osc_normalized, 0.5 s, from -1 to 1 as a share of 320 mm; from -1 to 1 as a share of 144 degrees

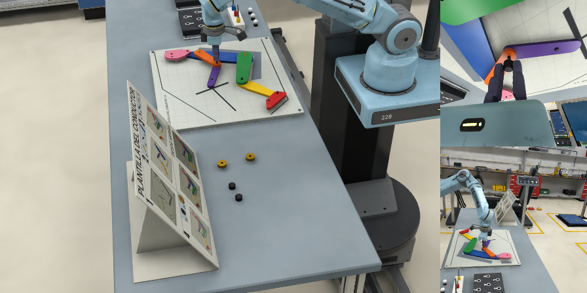R -193 -486 63, 0 0 -100, 96 -27 0, 17. Base. Camera 1469 -710 1061, -76 10 -64, 17 98 -5

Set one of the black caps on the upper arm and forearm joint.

[0.002, 0.003, -0.020, -0.002, -0.002, 0.000, 1.00, 0.000, 0.000, 0.000]
